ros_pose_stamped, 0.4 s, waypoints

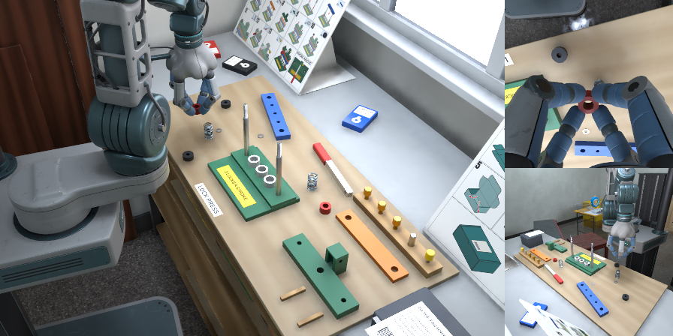R 380 228 127, 0 0 -100, 75 66 0, 18, tips 0 -18 157, 18 0 157, 0 19 157, -20 0 157. Base. Camera 217 -793 826, 21 72 -66, 96 -29 -2
pose: {position: {x: 0.3802, y: 0.2280, z: 0.1271}, orientation: {x: -0.412, y: -0.911, z: -0.001, w: 0.001}}
gripper: {position: 0.0182}
thumb: {thumb_x: 0.0000, thumb_y: -0.0183, thumb_z: 0.1568}
index: {index_x: 0.0177, index_y: 0.0000, index_z: 0.1571}
middle: {middle_x: 0.0000, middle_y: 0.0190, middle_z: 0.1574}
ring: {ring_x: -0.0198, ring_y: 0.0000, ring_z: 0.1568}
base: {forward: 0.0000, left: 0.0000, turn_left: 0.000}

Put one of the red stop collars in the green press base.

pose: {position: {x: 0.4684, y: 0.1342, z: 0.2120}, orientation: {x: -0.418, y: -0.908, z: 0.002, w: -0.001}}
gripper: {position: 0.0036}
thumb: {thumb_x: 0.0000, thumb_y: -0.0086, thumb_z: 0.1523}
index: {index_x: 0.0029, index_y: 0.0000, index_z: 0.1497}
middle: {middle_x: 0.0000, middle_y: 0.0030, middle_z: 0.1498}
ring: {ring_x: -0.0058, ring_y: 0.0000, ring_z: 0.1496}
